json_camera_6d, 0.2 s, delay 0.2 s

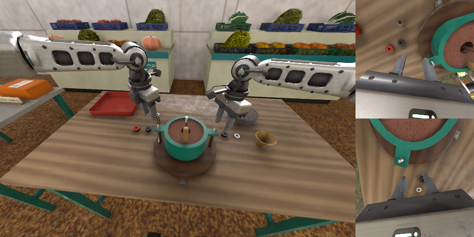R 174 22 462, -7 77 63, -38 -61 70, 43. L -109 -18 466, 5 72 70, 73 45 -52, 43. Base. Head 3 41. Camera 439, 0 -75 -66
{"right": {"position": [0.174, 0.022, 0.462], "rotation": [-0.922, 0.193, -0.335, -0.380, -0.608, 0.697], "gripper": 0.043}, "left": {"position": [-0.109, -0.018, 0.466], "rotation": [0.684, -0.531, 0.500, 0.728, 0.451, -0.516], "gripper": 0.043}, "base": [0.000, 0.000, 0.000], "head": [0.061, 0.719]}

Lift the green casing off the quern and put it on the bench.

{"right": {"position": [0.160, 0.016, 0.440], "rotation": [-0.970, 0.068, -0.234, -0.222, -0.642, 0.734], "gripper": 0.043}, "left": {"position": [-0.097, -0.019, 0.446], "rotation": [0.860, -0.398, 0.320, 0.505, 0.566, -0.652], "gripper": 0.043}, "base": [0.000, 0.000, 0.000], "head": [0.061, 0.718]}
